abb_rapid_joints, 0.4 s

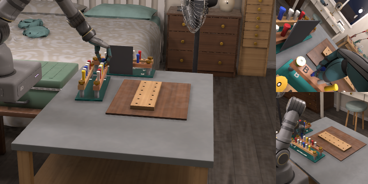R joints -4 36 51 115 -91 49 109, 412 295 101, 4 -1 -100, 100 9 4, 3, tips 13 32 104, 18 47 105, 3 49 105. Torso joints 514. Base. Camera 834 -1588 662, -13 93 -34, 99 15 2
MoveAbsJ [-3.8,35.6,51.3,115.4,-91.5,48.7,109.1], vmax, fine, tool0;
g_MoveTo 3.3;
Set_thumb [13.0,31.9,104.2];
Set_index [17.8,46.9,105.0];
Set_middle [3.1,48.6,105.0];
Set_torso [514.3];
Set_base [0.0,0.0,0.0];

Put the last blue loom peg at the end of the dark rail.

MoveAbsJ [-4.5,36.5,50.5,115.5,-92.8,48.7,110.4], vmax, fine, tool0;
g_MoveTo 0.0;
Set_thumb [13.8,41.0,101.2];
Set_index [17.7,41.9,103.2];
Set_middle [3.5,43.9,103.0];
Set_base [-0.1,0.0,0.0];
